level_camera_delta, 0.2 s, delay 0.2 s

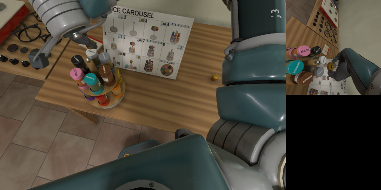R -175 323 332, 25 92 32, -78 -1 63, 16, tips 15 25 124, 15 67 126, 6 44 66, -10 42 59, -21 40 54. Base. Head -17 66. Camera 643, 0 91 41, 100 0 0

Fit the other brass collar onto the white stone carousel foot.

R499495500500496500485t500505499i500494499m500500500r500500500l500500500 B499500500 E501500
